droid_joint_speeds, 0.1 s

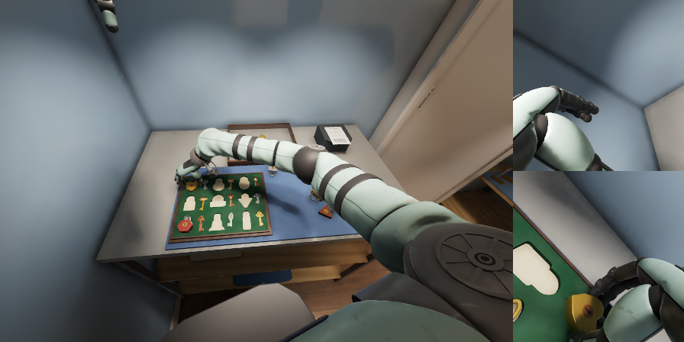R joints 68 24 -62 62 102 -61 -16, 555 17 34, 0 0 -100, 28 96 0, 38, tips 14 12 104, 20 63 105, 5 63 105. L joints 150 42 -102 83 132 -100 101, 479 28 515, 13 15 -98, -98 -10 -15, 81, tips 13 10 103, 18 -89 104, 3 -90 105. Torso joints 289. Base. Head -22 45. Camera 109 -31 565, 60 -27 -75, -38 -93 3

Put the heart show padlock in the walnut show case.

[0.00, 0.00, 0.00, -0.01, 0.00, 0.00, -0.01, 0.50, 0.000, 0.000, 0.000, 0.002, 0.010, -0.001, 0.000, 0.011, -0.001, 0.00, 0.00, 0.00, 0.00, 0.00, 0.00, 0.00, 0.00, 0.000, 0.000, 0.000, 0.000, 0.000, 0.000, 0.000, 0.000, 0.000, 0.000, 0.000, 0.000, 0.00, 0.00, 0.00]
